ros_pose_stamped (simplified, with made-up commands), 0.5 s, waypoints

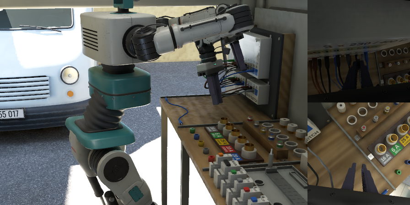R 417 -146 87, 10 -26 -96, -93 -36 0, 18. L 592 -83 199, 16 -35 -92, -32 -90 29, 10. Base. Camera -511 -1349 540, 44 85 -29, 88 -47 -1
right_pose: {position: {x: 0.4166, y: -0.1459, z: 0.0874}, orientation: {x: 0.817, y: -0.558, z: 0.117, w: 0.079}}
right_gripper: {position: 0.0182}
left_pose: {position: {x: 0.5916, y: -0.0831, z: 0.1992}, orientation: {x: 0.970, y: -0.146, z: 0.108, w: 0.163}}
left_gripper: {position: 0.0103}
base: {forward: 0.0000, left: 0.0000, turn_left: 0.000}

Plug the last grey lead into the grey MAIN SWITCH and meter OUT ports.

right_pose: {position: {x: 0.4144, y: -0.1454, z: 0.0861}, orientation: {x: 0.813, y: -0.565, z: 0.113, w: 0.082}}
left_pose: {position: {x: 0.5930, y: -0.0837, z: 0.1980}, orientation: {x: 0.970, y: -0.146, z: 0.110, w: 0.163}}
left_gripper: {position: 0.0004}
base: {forward: 0.0002, left: 0.0000, turn_left: 0.000}
